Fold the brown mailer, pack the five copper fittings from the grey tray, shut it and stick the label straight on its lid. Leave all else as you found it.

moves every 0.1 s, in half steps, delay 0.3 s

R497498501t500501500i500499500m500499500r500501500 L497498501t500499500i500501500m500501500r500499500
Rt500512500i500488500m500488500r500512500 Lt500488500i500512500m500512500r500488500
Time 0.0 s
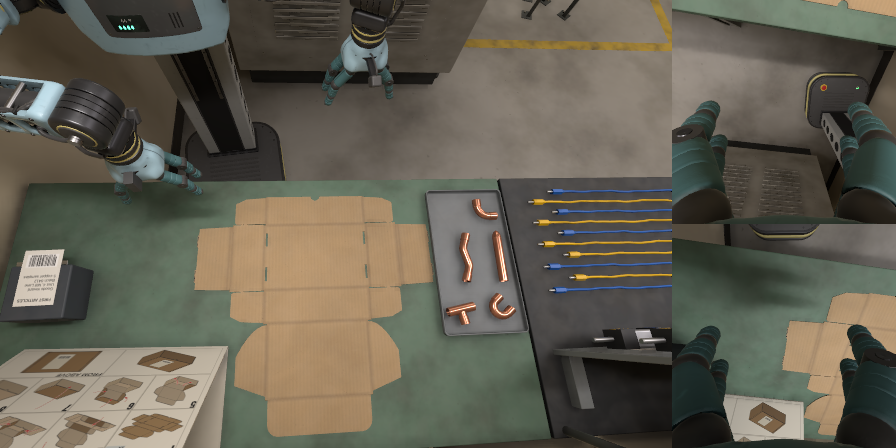C572 R426652320500600500599500517111t519434631i519566631m481566631r481434631e353608342 L521643375500600500401500483112t519566631i519434631m481434631r481566631e535622442

hold
R498500503t500511500i500489500m500489500r500511500 Lt500489500i500511500m500511500r500489500
Rt500503501i500495501m500495501r500505501 L498498503t500489500i500511500m500511500r500489500
Rt500516501i500475501m500475501r500525501 Lt500489500i500511500m500511500r500489500
Rt500505500i500493501m500493501r500507501 Lt500489500i500511500m500511500r500489500
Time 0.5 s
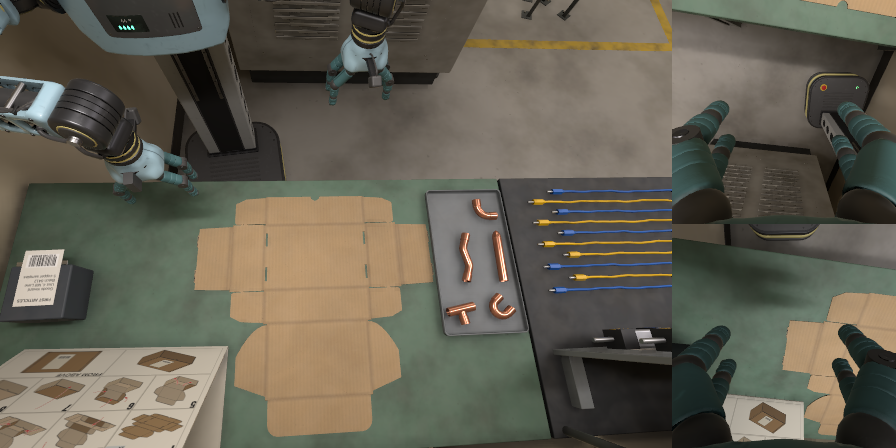C572 R426651320500600500599500517094t519445631i519556632m481556632r481444632e353608342 L521643375500600500401500483095t519555631i519444631m481444631r481556631e535622442

Rt500518499i500473498m500473498r500527498 Lt500489500i500511500m500511500r500489500
Rt500494499i500509498m500509498r500491498 Lt500489500i500511500m500511500r500489500
Rt500493499 Lt500489500i500511500m500511500r500489500
Lt500494500i500511500m500511500r500489500
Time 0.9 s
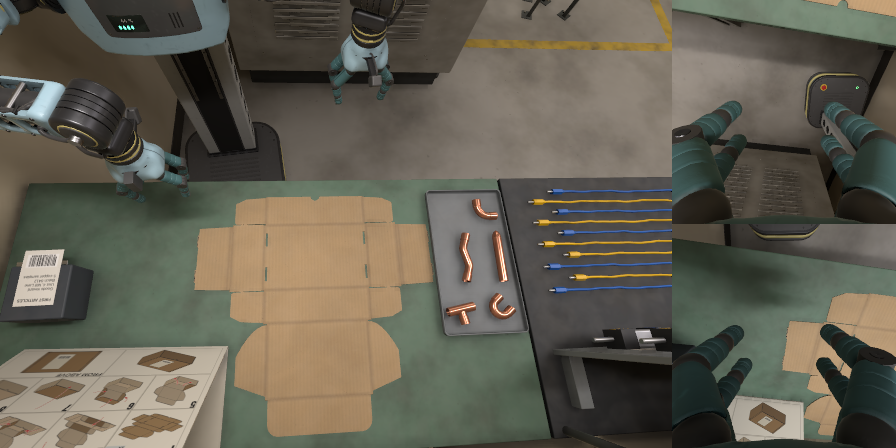C572 R426652320500600500599500517069t519455632i519541633m481541633r481459633e353608342 L521643375500600500401500483071t519543631i519455631m481455631r481545631e535622442

Lt500495500i500505500m500505500r500495500
Lt500496500i500505500m500505500r500495500
Lt500494499i500507499m500507499r500493499
Lt500485496i500522494m500522494r500478494
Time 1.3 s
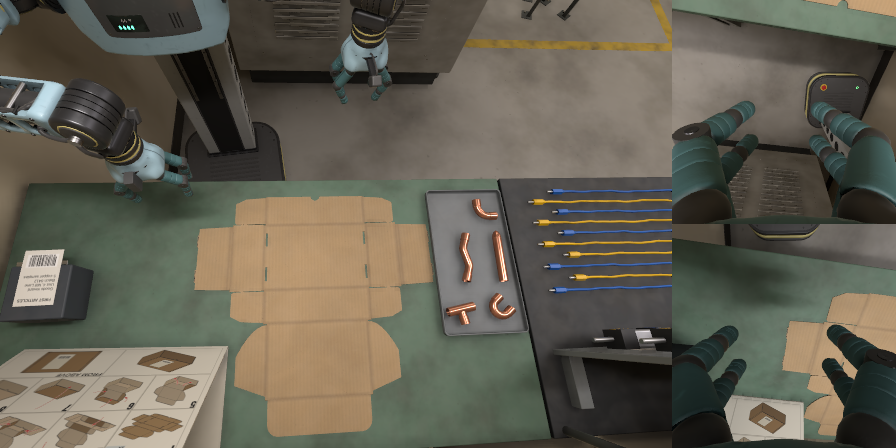C572 R426652320500600500599500517082t519450631i519549631m481549631r481451631e353608342 L521643375500600500401500483047t519531632i519468632m481468632r481532632e535622442

Lt500494499i500509498m500509498r500491498
Lt500503501i500497501m500497501r500503501
Lr500510502
Lt500506501
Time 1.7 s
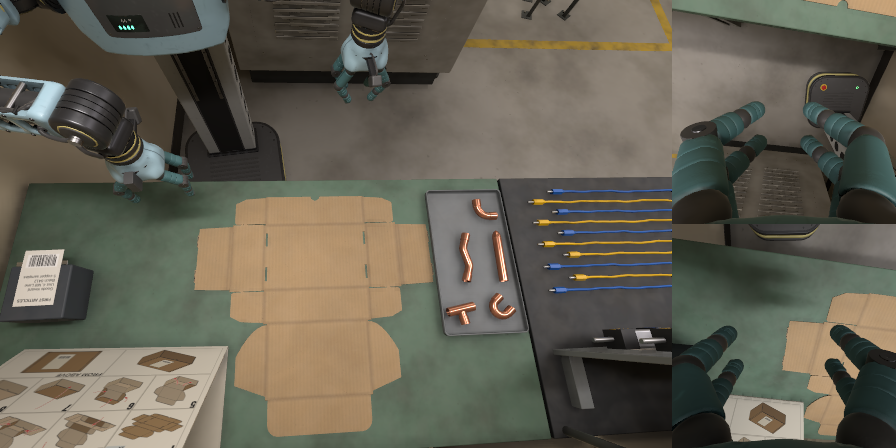C572 R426652320500600500599500517084t519450631i519550631m481550631r481450631e353608342 L521643375500600500401500483026t519521630i519480629m481480629r481520629e535622442

hold
Li500498500m500498500
hold
R496498502
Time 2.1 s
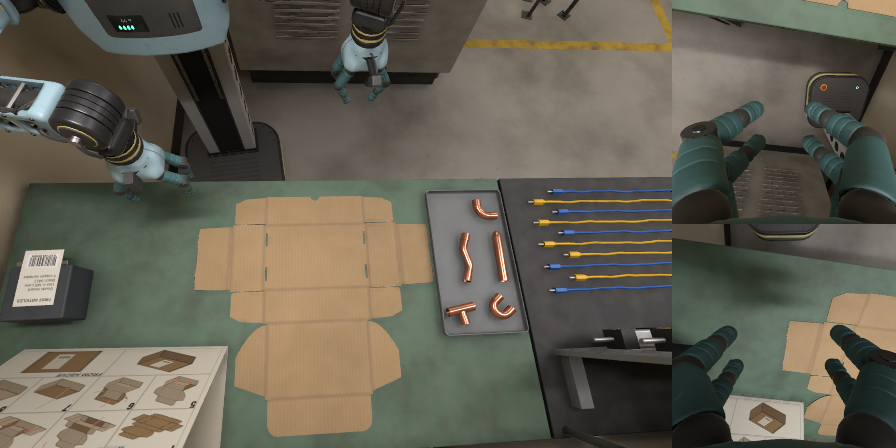C572 R426652320500600500599500517084t519450631i519550631m481550631r481450631e353608342 L521643375500600500401500483038t519528631i519473631m481473631r481527631e535622442

L495498504
R495498504
hold
R496498502
L497498501
hold
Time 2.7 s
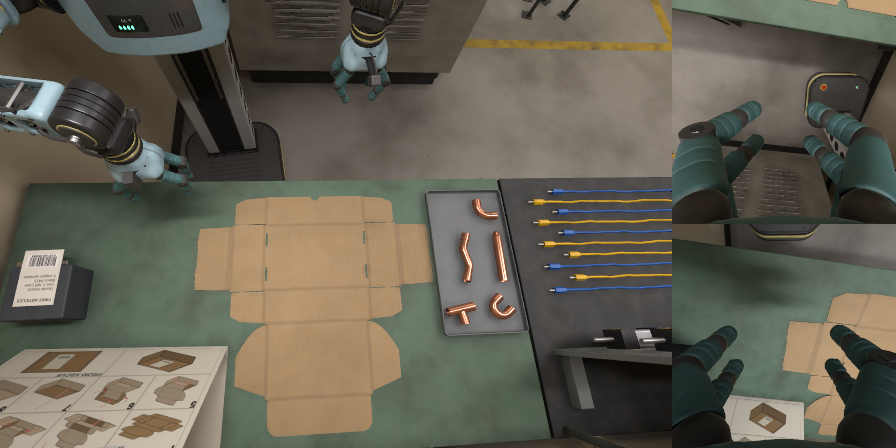C572 R425651320500600500599500517084t519450631i519550631m481550631r481450631e353608342 L521643375500600500401500483040t519528631i519472631m481472631r481528631e535622442

L497496501
R496488502e502488501 L496486502e500486500
R496470502e502474501 L496470502e500470500
R498452503e504460500 L496452502e500458496
R499446502e504454500 L498446503e500454496
R499448502e503452499 L499446502e500452496
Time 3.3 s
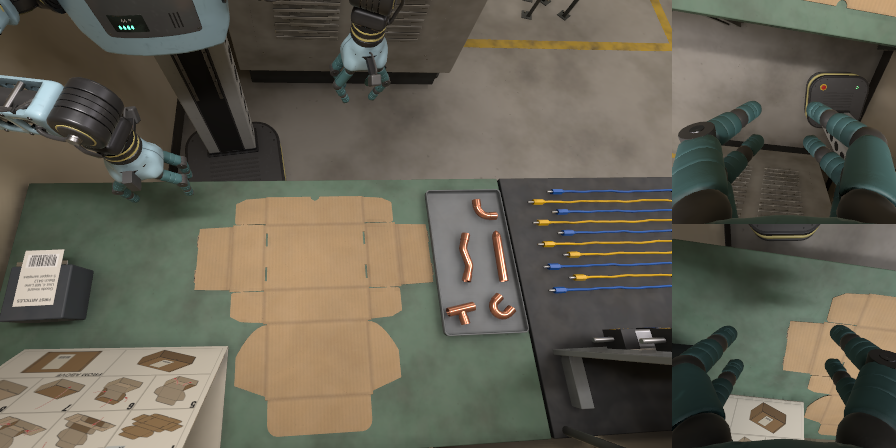C572 R425651320500600500599500517084t519450631i519550631m481550631r481450631e353608342 L521643375500600500401500483040t519528631i519472631m481472631r481528631e535621442

R497450501e503452499 L499450502e501450498
R497458501e500454500 L497458501e499450502
R496472502e500466500 L496472502e500462504
hold
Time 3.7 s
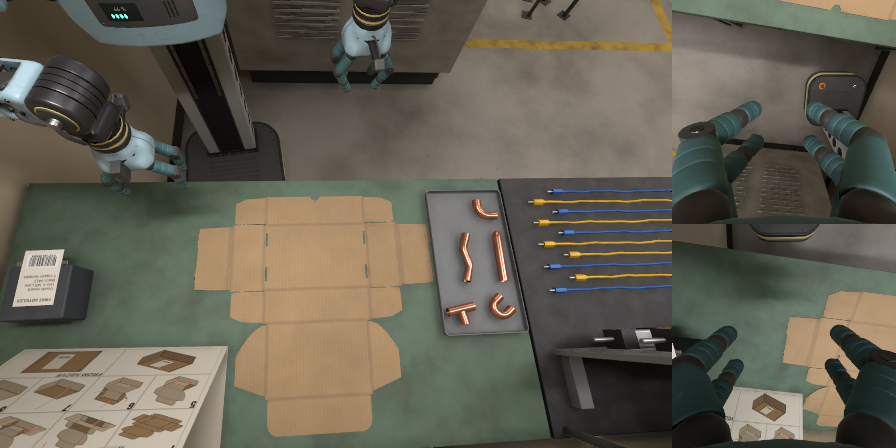C572 R425642320500600500599500517084t519450631i519550631m481550631r481450631e353600342 L521634375500600500401500483040t519528631i519472631m481472631r481528631e535613442

hold
hold
hold
B500503499
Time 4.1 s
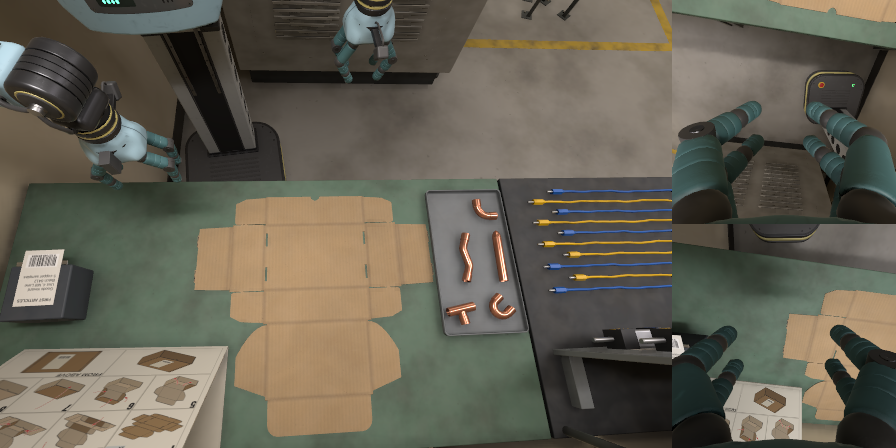C572 R425636320500600500599500517084t519450631i519550631m481550631r481450631e353593342 L521628375500600500401500483040t519528631i519472631m481472631r481528631e535606442

B499509498
B497517497
B496526495
B495534493
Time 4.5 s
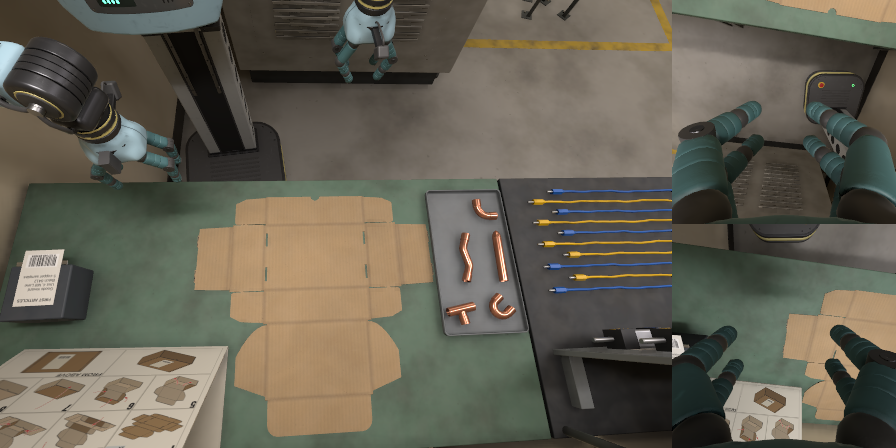C572 R425636320500600500599500517084t519450631i519550631m481550631r481450631e353593342 L521628375500600500401500484040t519528631i519472631m481472631r481528631e535606442

B495540492
B494545491
B493550490
B493554489
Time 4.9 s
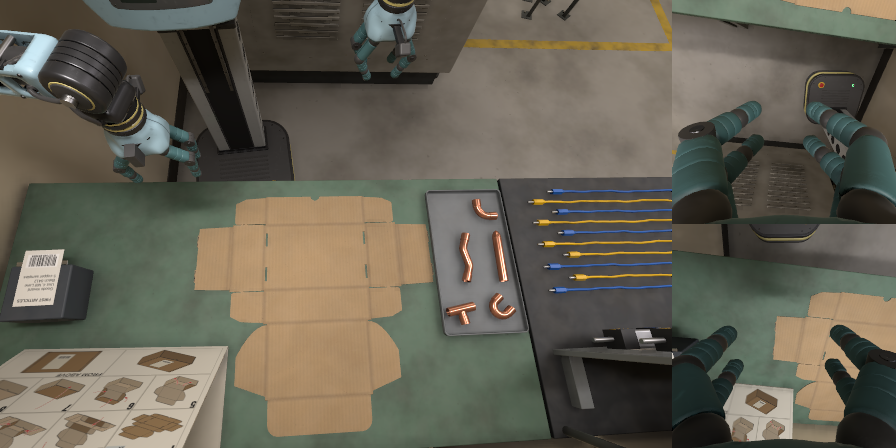C572 R435636324500600500599500515084t519450631i519550631m481550631r481450631e362593346 L532628377500600500401500485040t519528631i519472631m481472631r481528631e546607444

B493557489
B492559488
B492559488
B493557488
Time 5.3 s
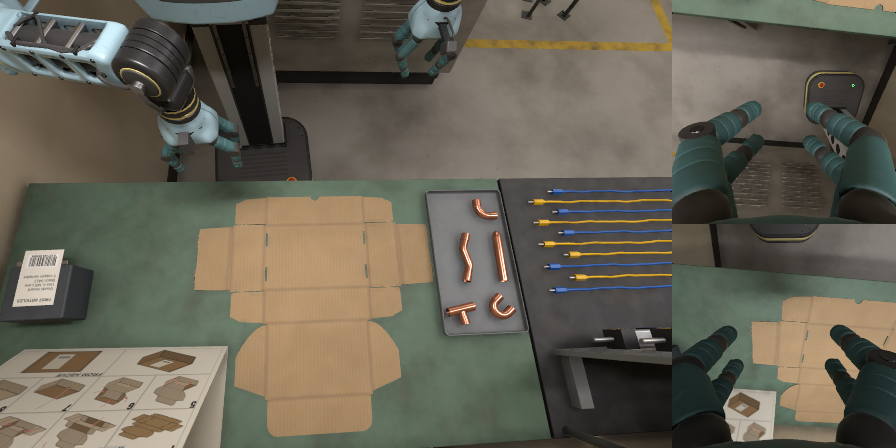C572 R454636330500600500599500512084t519450631i519550631m481550631r481450631e380593354 L552628380500600500401500488040t519528631i519472631m481472631r481528631e567607446

B493555489
B493552490
B493547491
B494541492
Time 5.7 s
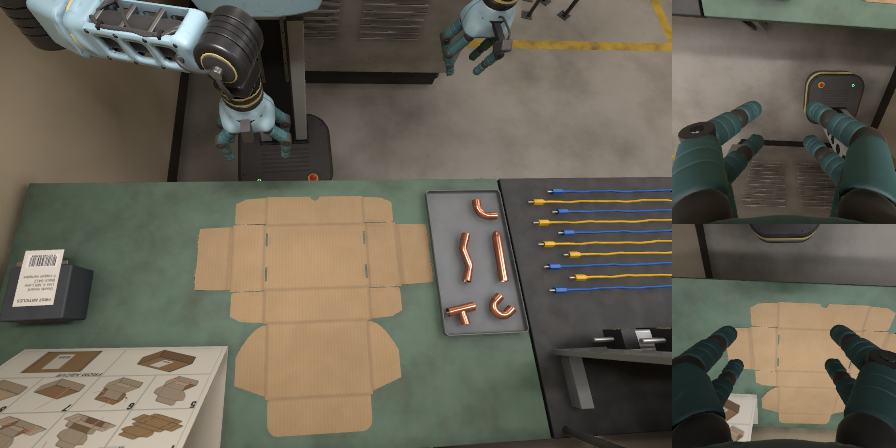C572 R475636336500600500600500508084t519450631i519550631m481550631r481450631e402593363 L575628382500600500400500492040t519528631i519472631m481472631r481528631e592606447

B495535493
B496528494
B497520496
L495498501 B499512498
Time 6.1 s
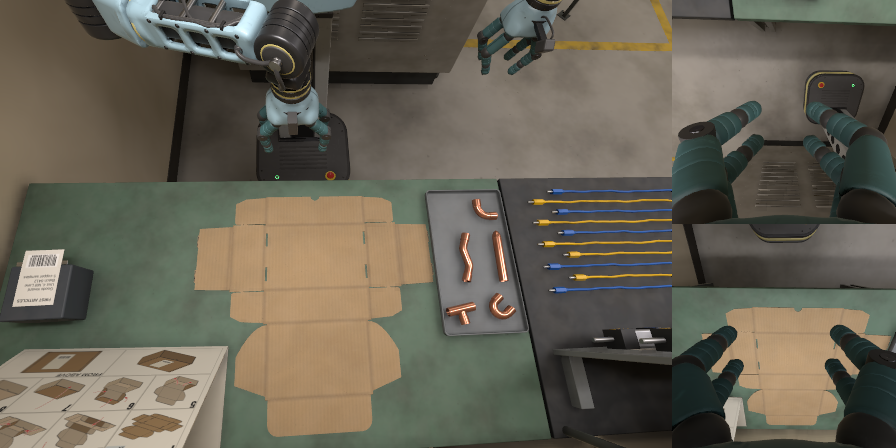C572 R492636340500600500600500506084t519450631i519550631m481550631r481450631e420593369 L593628384500600500400500495040t519528631i519472631m481472631r481528631e612606448

hold
hold
hold
hold
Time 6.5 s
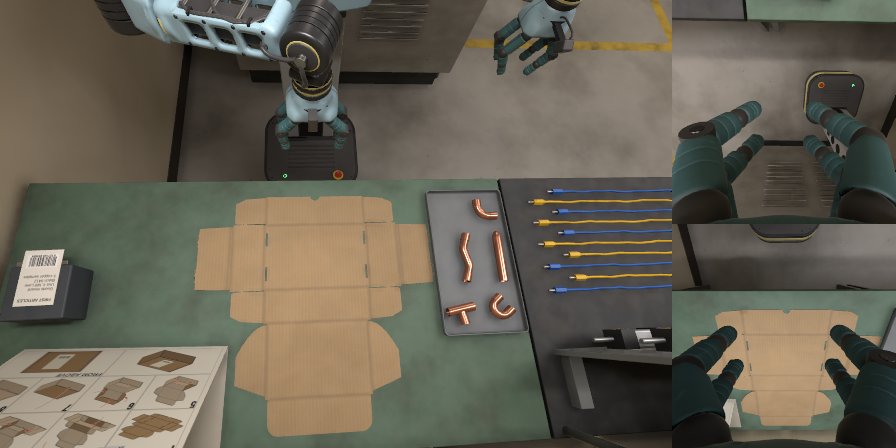C572 R498636341500600500600500505084t519450631i519550631m481550631r481450631e428593372 L599628384500600500400500496040t519528631i519472631m481472631r481528631e621606448

hold
hold
hold
hold
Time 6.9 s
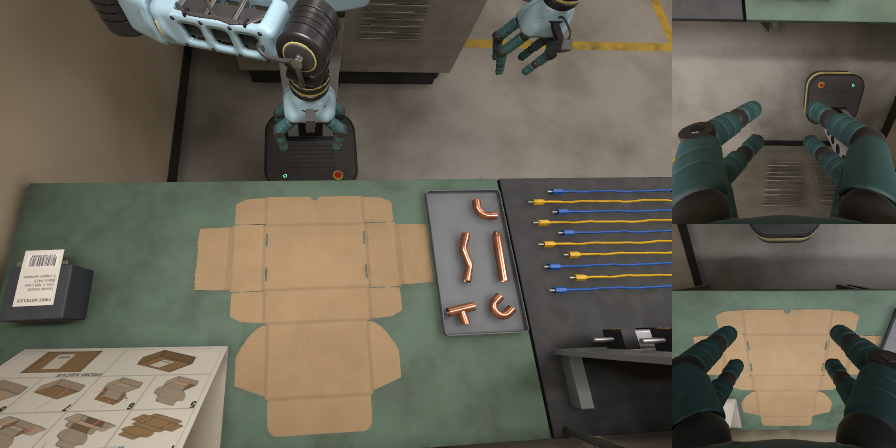C572 R497636341500600500600500505084t519450631i519550631m481550631r481450631e428593372 L599628384500600500400500496040t519528631i519472631m481472631r481528631e622606448

hold
R500500500498500499500
R504502493496502495500
R511504478491502488500
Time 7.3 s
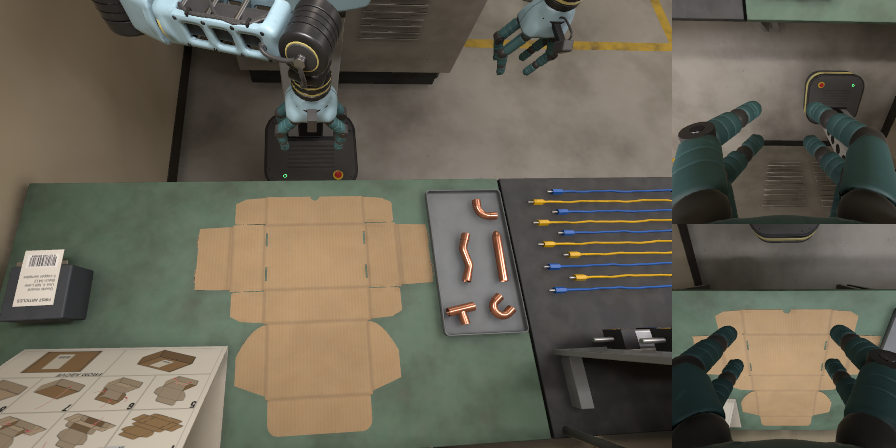C572 R497636341500600500600500505084t519450631i519550631m481550631r481450631e428593372 L599628384500600500400500496040t519528631i519472631m481472631r481528631e622606448

R518508459487504478500
R524510437481506470500
R527508418472508462500
R527504397464510455500
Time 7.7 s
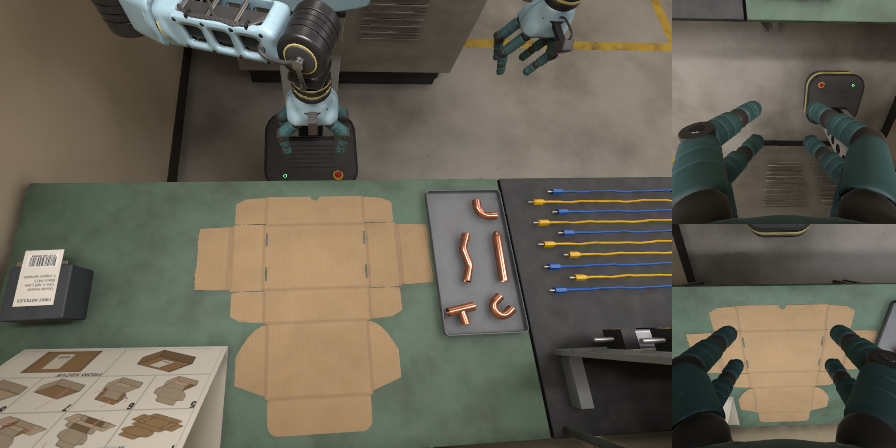C572 R499637338504600497600496504084t519450631i519550631m481550631r481450631e428594372 L599628384500600500400500496040t519528631i519472631m481472631r481528631e622607449

R523496381456510450500
R515488364446510446500e469554500
R499476352437512445500e465562504 Le499498497
R480464345427512446500e459568510
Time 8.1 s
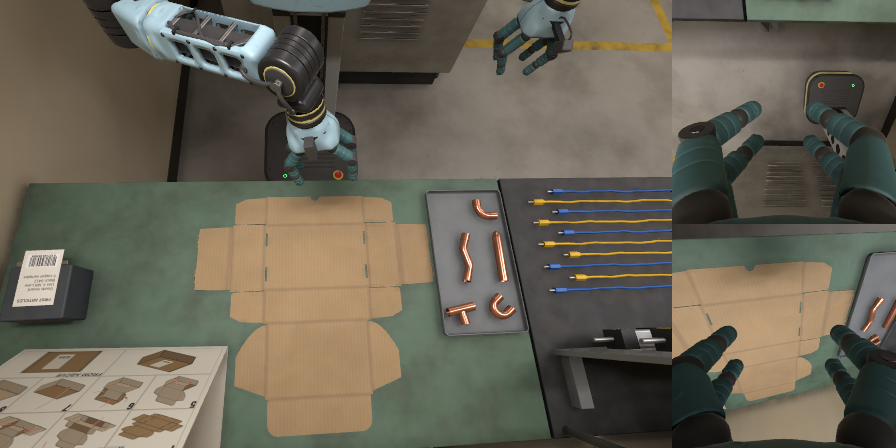C572 R505638322527594480596473501084t519450631i519550631m481550631r481450631e425598371 L599628384500600500400500496040t519528631i519472631m481472631r481528631e622606448

R456454349420510451500e457566513
R433446361412508456500e454568519
R411440380405504463500e452570525
R396440409398500475500e451568531
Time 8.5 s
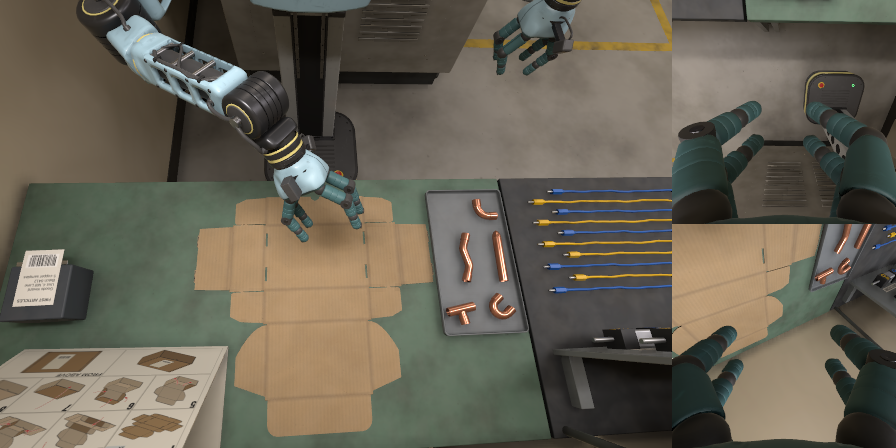C572 R505633294551567446584446511084t519450631i519550631m481550631r481450631e420608372 L599628383500600500400500496040t519528631i519472631m481472631r481528631e622607449

R395446441385494500500e459560529
R423462472379486537500
R471484494380480574500
R513508506387480600500
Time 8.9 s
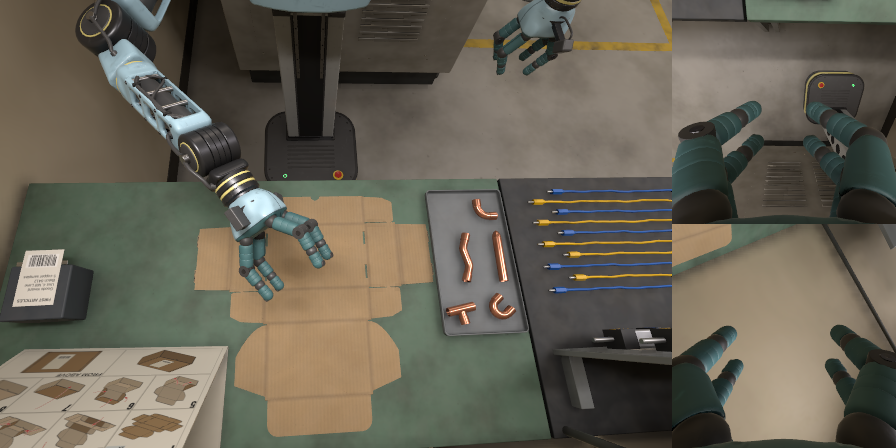C572 R490622272558516420573447543084t519450631i519550631m481550631r481450631e412619376 L599628384500600500400500496040t519528631i519472631m481472631r481528631e622607449

R536532510395478614500e533498488
R541556513403474621500e537492485
R531582514412470625500e535486484
R513602513424468625500e533482485
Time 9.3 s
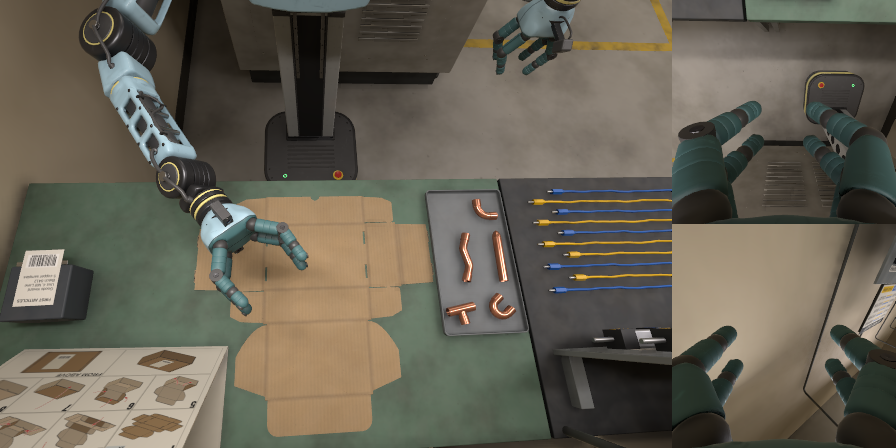C572 R486619271569490428572525565084t519450631i519550631m481550631r481450631e410624377 L599628384500600500400500496040t519528631i519472631m481472631r481528631e622606449

R490612508434466624500e530476485
R467618504447466622500e531480488
R443616498455466620500e531480488
R423606495465470615500e528484489
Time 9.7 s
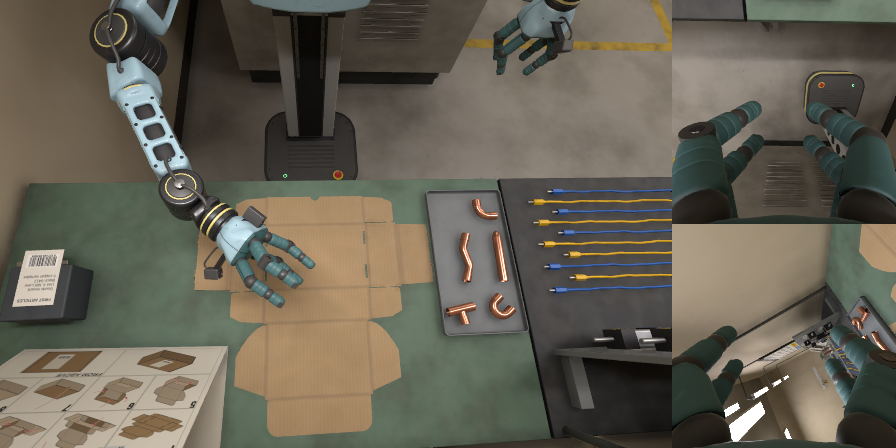C572 R492635273581514443512591540084t519450631i519550631m481550631r481450631e416622375 L599628384500600500400500496040t519528631i519472631m481472631r481528631e622607449

R409590491472472607500e527482491
R400574491480476598500e527482491
R398558491486480588500e526484492
R402540492491486576500e523486493
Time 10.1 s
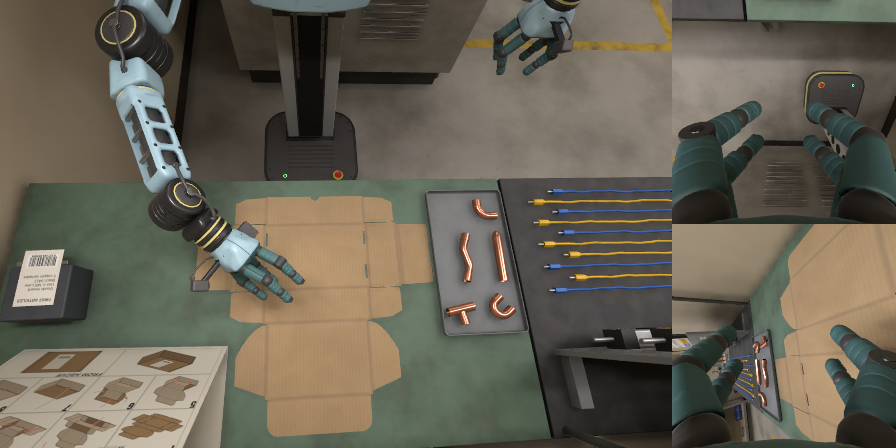C572 R481656272566555449440580509084t519450631i519550631m481550631r481450631e420619373 L599628384500600500400500496040t519528631i519472631m481472631r481528631e622607449

R413526494494490564500e521488492
R426514495496492553500e519490495
R444508499498494538500e515492495
R462504500499496525500e513496498
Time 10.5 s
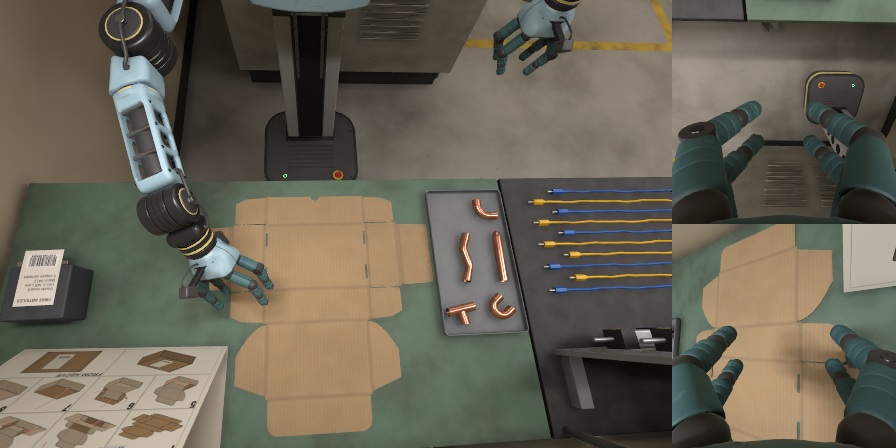C572 R463668270536579450408538493084t519450631i519550631m481550631r481450631e423616372 L599628384500600500400500496040t519528631i519472631m481472631r481528631e621606449

R480500502499500513500e508498498
hold
hold
hold
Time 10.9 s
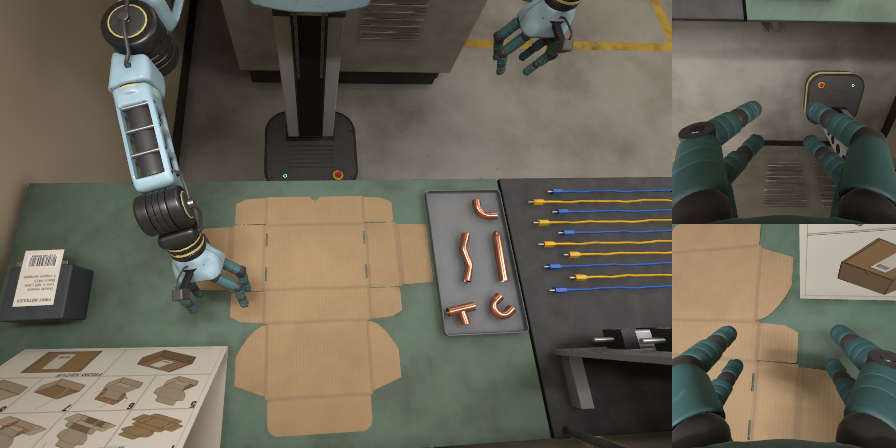C572 R453670269519584450402516489084t519450631i519550631m481550631r481450631e425615371 L599628384500600500400500496040t519528631i519472631m481472631r481528631e622606449

hold
hold
R497498505
R499498506
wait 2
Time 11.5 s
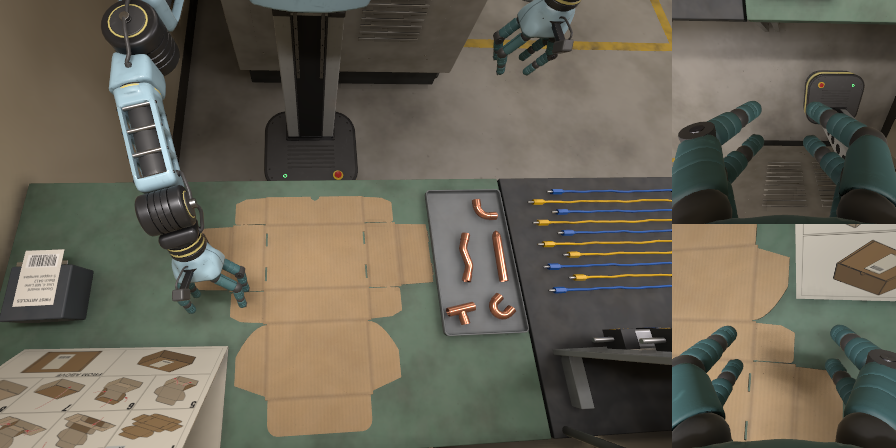C572 R453670269518585450402515490084t519450631i519550631m481550631r481450631e425615371 L599628384500600500400500496040t519528631i519472631m481472631r481528631e622607449

hold
L499500502
R498498503 L502504497497502501500
L509510489493504500500
L514516481487508499500
Re507500497 L522524471482512499500e498518511
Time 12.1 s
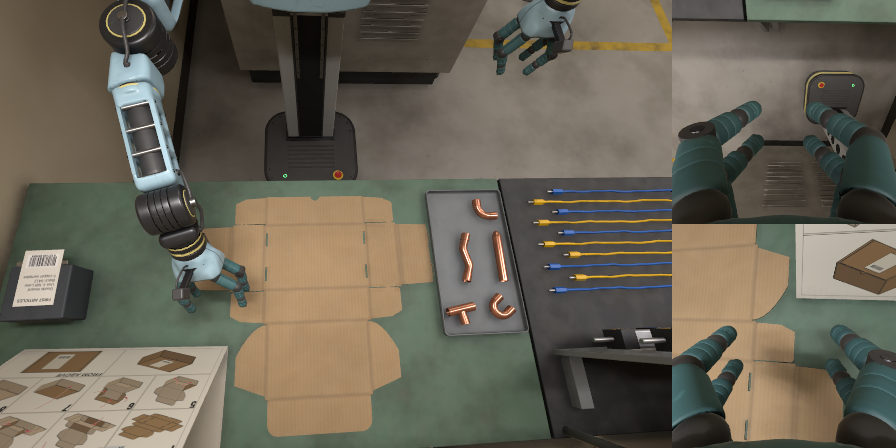C572 R453670269518584450402515490084t519450631i519550631m481550631r481450631e424615371 L599628384500600500400500496040t519528631i519472631m481472631r481528631e622607449

L530532462476518497500e497522512
L538540453471522494500e496532518
L545548445467528489500e494538517
L552556438463534484500e492546521
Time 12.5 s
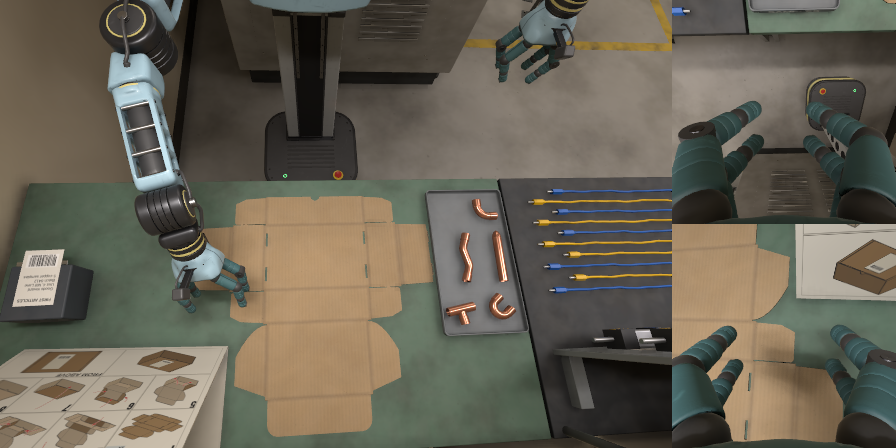C572 R453669269518585450402515490084t519450631i519550631m481550631r481450631e424614371 L602631380500600494400500500040t519528631i519472631m481472631r481528631e621608450

L557564429460540478500e490554517
L561570423459548468500e486566515
L561576415457558455500e481574507
L561582408458568439500e477578503
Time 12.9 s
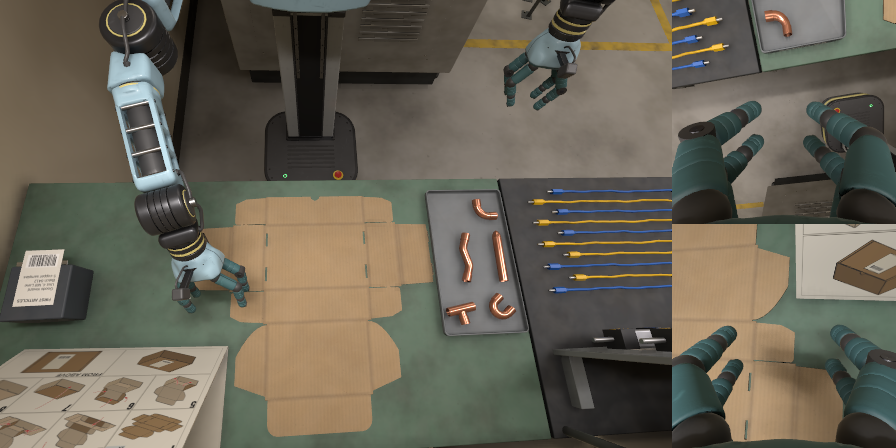C572 R453669269518584450402515490084t519450631i519550631m481550631r481450631e424614371 L610640369502597476401506516040t519528631i519472631m481472631r481528631e621614453

L552590403461578422500e473584495
L534594399466588406500e466588486
L505592393471596391500e460592473
L467584381473604376500e454592460
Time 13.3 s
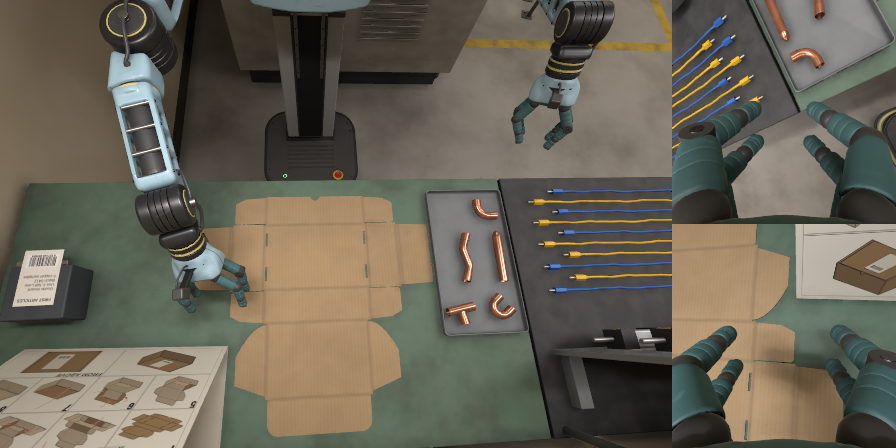C572 R453669269518584449402515490084t519450631i519550631m481550631r481450631e424614371 L622654353511586451417535543040t519528631i519472631m481472631r481528631e618626455

L424568367472606361500e447590442
L383544349468606349500e442582418
L347516339462602343500
L319492340459596344500
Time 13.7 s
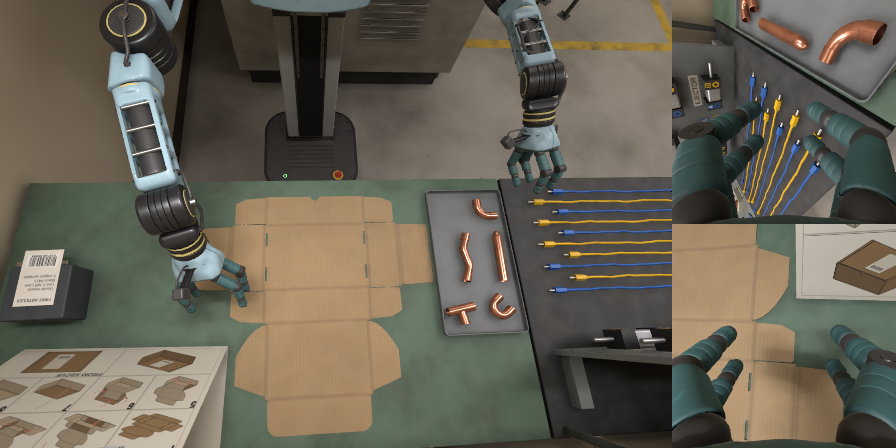C572 R453669269518584449402515490084t519450631i519550631m481550631r481450631e424614371 L625670333522563426487577562040t519528631i519472631m481472631r481528631e612641450

L291474351456594345500
L268466370455596346500
L254470397455600344500
L257484427455600344500e445454368
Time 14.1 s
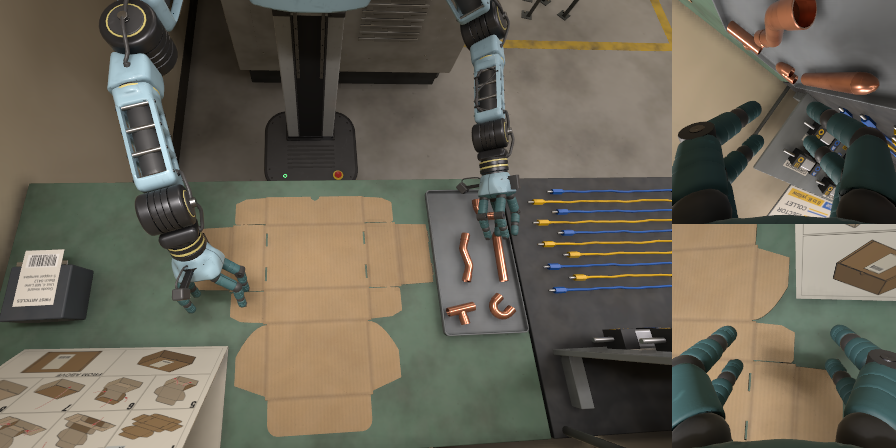C572 R453669269518584449402515490084t519450631i519550631m481550631r481450631e424614371 L602675304511527404584548523040t519528631i519472631m481472631r481528631e601654433

L279502455456600342500e444440377
L318520476459598344500e446428385
L372532487465594345500e449418396
L432534492469586350500
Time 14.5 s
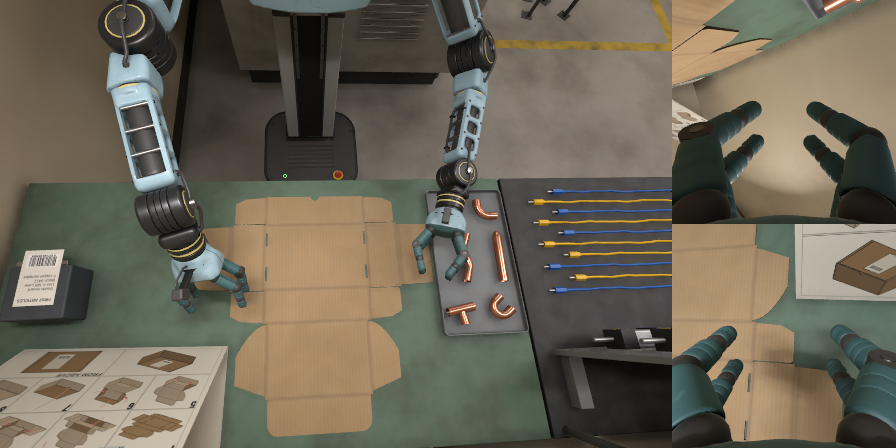C572 R453669269518584449402515490084t519450631i519550631m481550631r481450631e424614371 L559670283466509406583455466040t519528631i519472631m481472631r481528631e591652409

L487528490477576357500
L533514488482564367500
L566494484488552381500
L585478484492542394500
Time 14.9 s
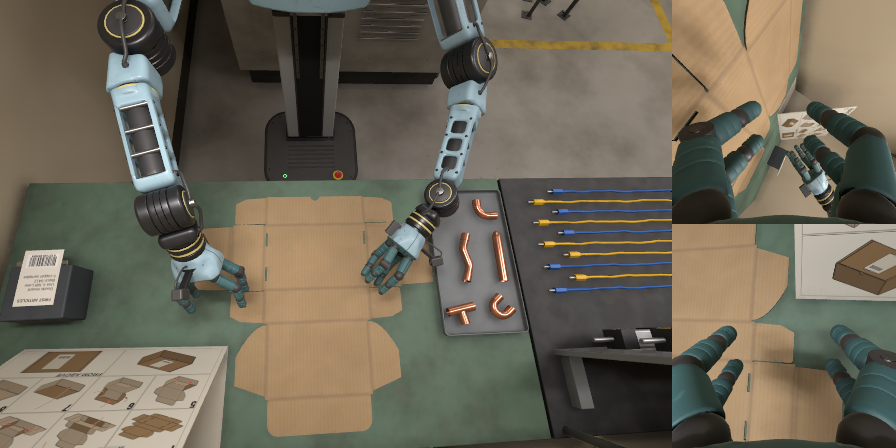C572 R453670269518584450402515490084t519450631i519550631m481550631r481450631e424614372 L531676279438537431486408463040t519528631i519472631m481472631r481528631e581639391

L589464484495532408500
L584458488499522425500
L568458492500514442500
L549466497501508461500
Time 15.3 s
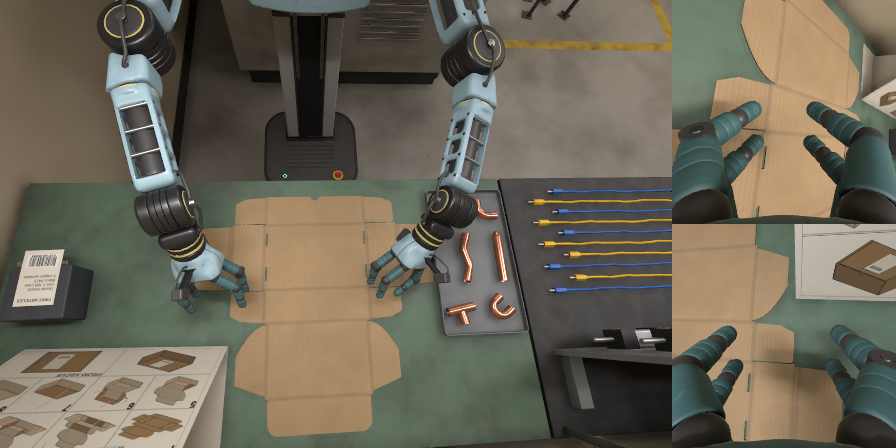C572 R453670269518584450402515490084t519450631i519550631m481550631r481450631e424614372 L541678276459573445417445490040t519528631i519472631m481472631r481528631e575624382

L526480499499504478500
hold
L501496505
hold
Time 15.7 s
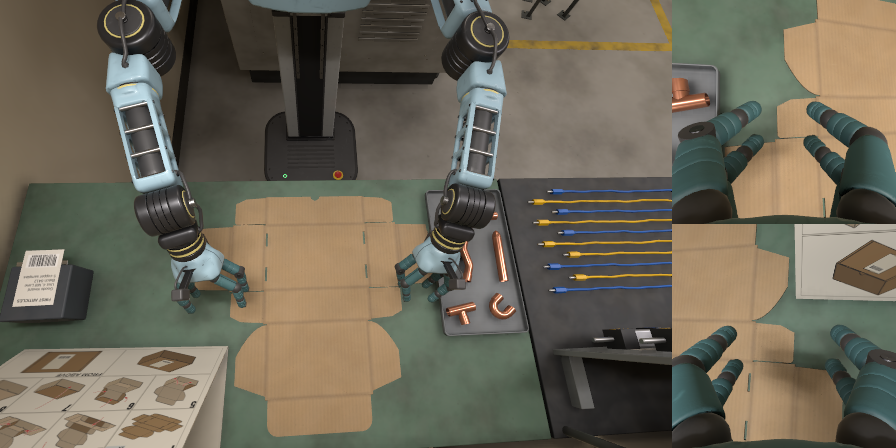C572 R453670269518584450402515490084t519450631i519550631m481550631r481450631e424614372 L555671274484584448402482501040t519528631i519472631m481472631r481528631e572616379

hold
hold
hold
hold
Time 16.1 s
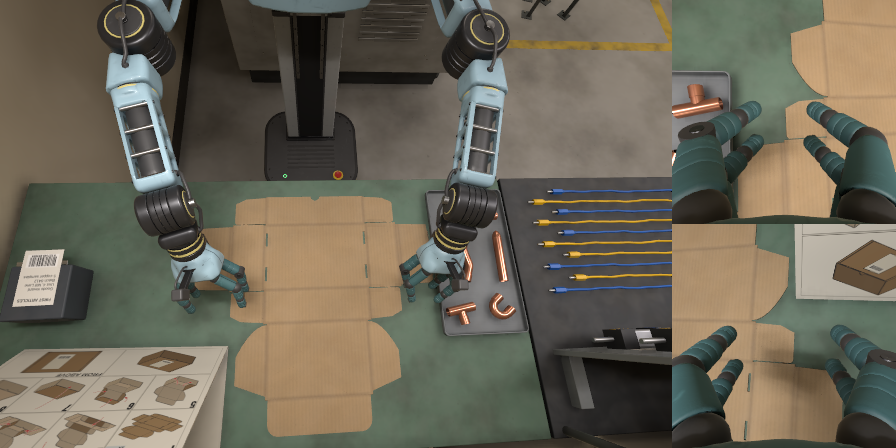C572 R453670269518584450402515490084t519450631i519550631m481550631r481450631e424614372 L556670273487584448401486501040t519528631i519472631m481472631r481528631e572615379

L500498507
L501498510
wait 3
R500534504497500501500 L498534503497498498500
R500572504493500500500 L499572502492498498500
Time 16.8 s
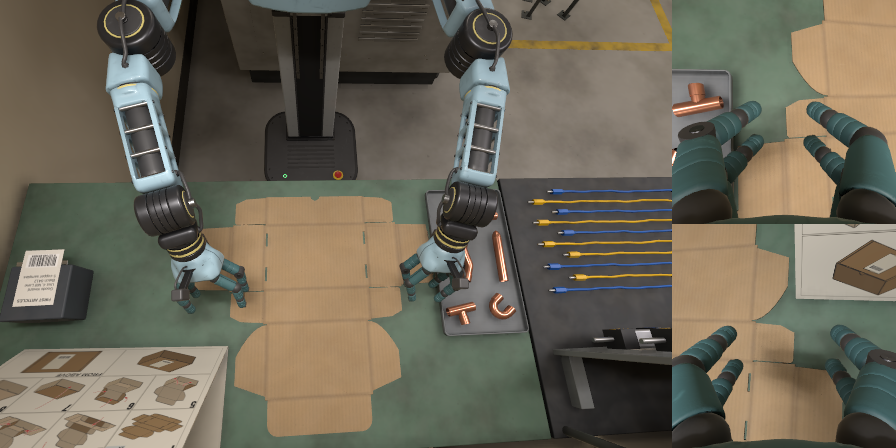C572 R453670269518584450402515490084t519450631i519550631m481550631r481450631e424614372 L556670274487584447401485501040t519528631i519472631m481472631r481528631e573615379

R501598505488502500500 L499600502486496496500
R500600504484504500500 L500600500482496496500
R500576507486504501500 L498578503483496497500
R501548510 L498550511
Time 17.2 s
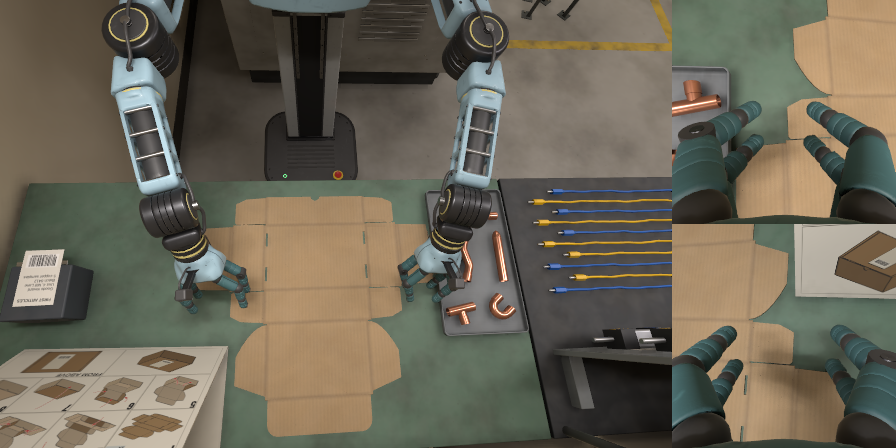C572 R453677269518583448402514489084t519450631i519550631m481550631r481450631e425619372 L556678274488583445401486501040t519528631i519472631m481472631r481528631e571620380

R500522523507498500500 L499522525507500500500
R499508539523496500500 L498510541524504503500
R498506557538492500500 L498508557538508507500
R496504568543492498500m500501500 L496506568544510508500
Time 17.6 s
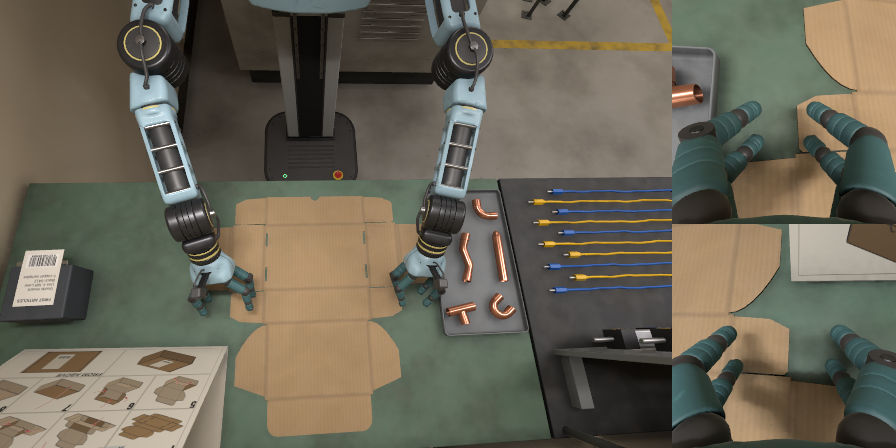C572 R453690269516580442401513490084t519450631i519550631m481550631r481450631e426625373 L556691273491578438401488500040t519528631i519472631m481472631r481528631e570625381

R495502577532494498500 L495504577535508507500m500496501
R495502581 L495504581521506504500m500495502
R495502586 L496502587m500494502
R495502588 L496502587
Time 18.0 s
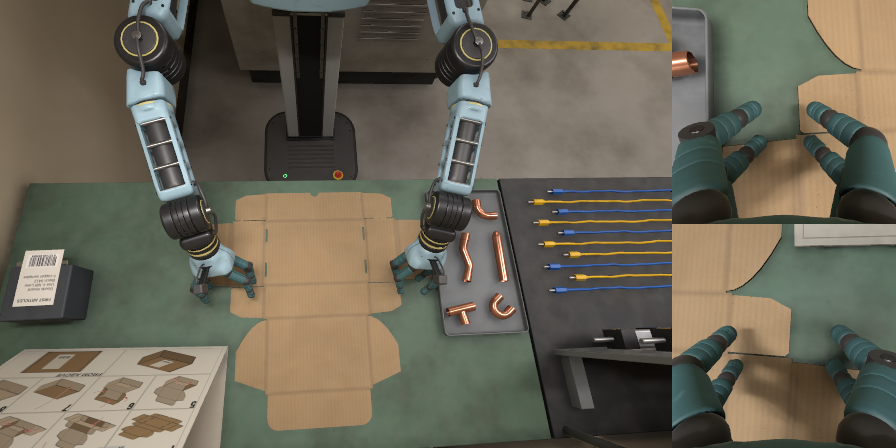C572 R453690277518589457402514489084t519450631i519550631m481551631r481450631e424623373 L556691281487588454401486501040t519528631i519472631m481475630r481528631e572624381

R495502586 L496502587m500494502
R496502584504500498500 L496504584m500494501
R495502581m500500501 L497504582
R496502580 L496504580
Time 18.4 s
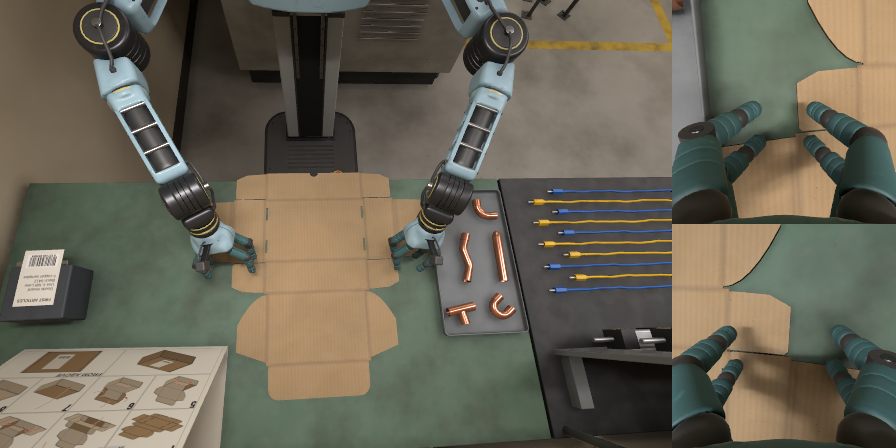C572 R452691292518591463402515489084t519450631i519550631m481551631r481450631e407621378 L555691296486591461401485502040t519528631i519472631m481474631r481528631e588621387

R495502570 L498504569
R497502555 L497504555
R498502534 L498504534
hold
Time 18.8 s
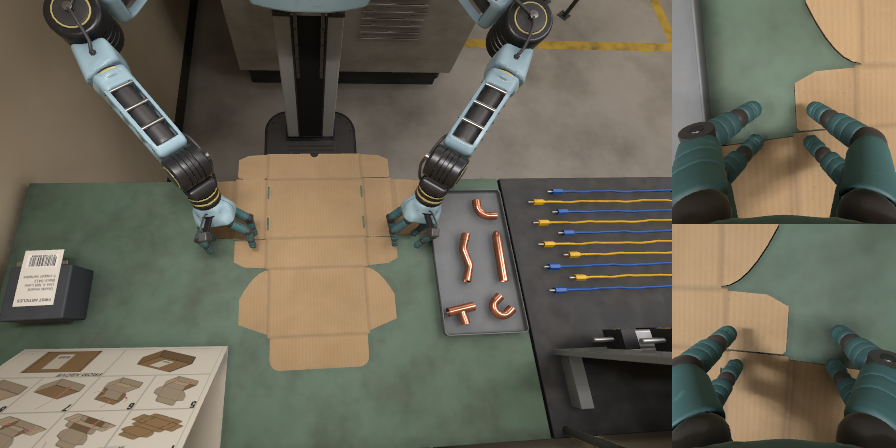C572 R451691306518591463402515489084t519450631i519550631m481551631r481450631e395619384 L555691310485591462401485502040t519528631i519472631m481471631r481528631e599620395

hold
Lm500498501
Rm500500499
R499496502 L502500501
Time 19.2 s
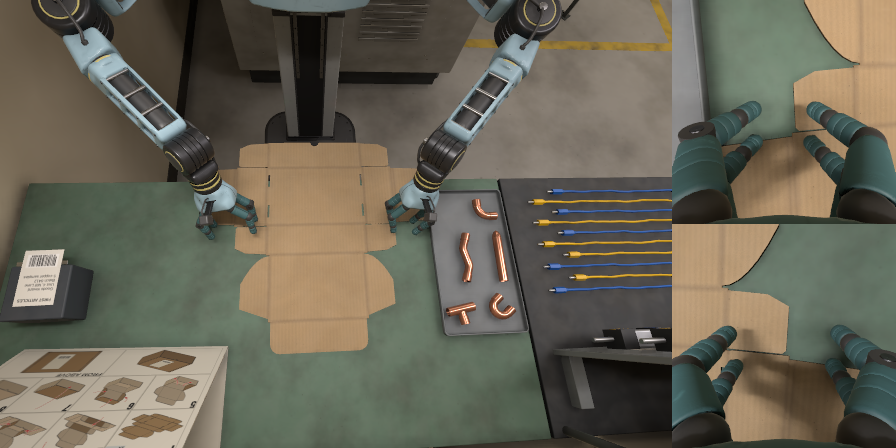C572 R451690313519591464402515489084t519450631i519550631m481550632r481450631e391619387 L554691317485591462401485502040t519528631i519472631m481471631r481528631e603619399

R508464495503500499500 L503472490501500503500m500499500
R523432493504500500500 L506442478502500508500
R550438526511502505500 L509436477505504522500m500501500
R573470568518502509500 L510454487510508537500
R591496597523502512500 L511476493512510545500m500502500
